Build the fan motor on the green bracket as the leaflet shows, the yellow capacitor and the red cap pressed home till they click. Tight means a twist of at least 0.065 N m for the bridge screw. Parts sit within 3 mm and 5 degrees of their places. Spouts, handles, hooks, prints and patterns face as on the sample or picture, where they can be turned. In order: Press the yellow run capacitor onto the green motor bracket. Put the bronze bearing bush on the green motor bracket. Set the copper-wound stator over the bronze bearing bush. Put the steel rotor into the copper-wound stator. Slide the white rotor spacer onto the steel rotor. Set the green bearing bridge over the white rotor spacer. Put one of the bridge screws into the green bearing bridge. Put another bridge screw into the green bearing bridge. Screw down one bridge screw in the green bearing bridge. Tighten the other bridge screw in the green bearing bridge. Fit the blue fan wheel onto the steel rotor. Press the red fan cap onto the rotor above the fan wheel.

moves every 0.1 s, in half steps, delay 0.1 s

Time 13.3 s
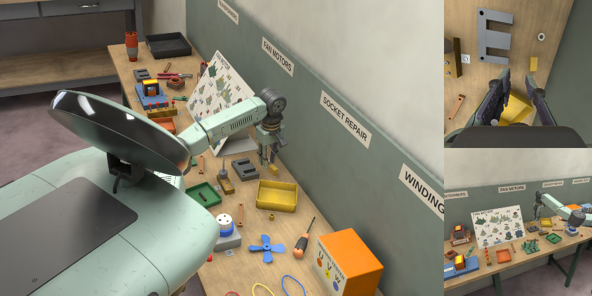C535 R550735572504600508586492550028e473695518

R532524541
R523518530
R512510516
hold
hold
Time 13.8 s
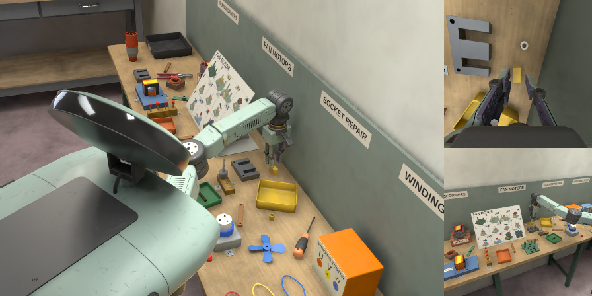C535 R556740580504600509587492549028e486696518

hold
R499506498
R499514498
R500522500
R500526500
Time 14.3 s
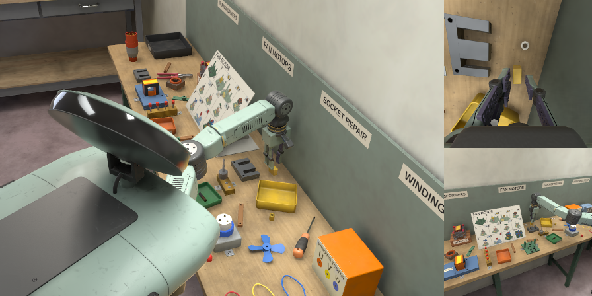C535 R556742580504600509586492550028e485697518

R500528500
R500526500
R500516500
R500506500
hold
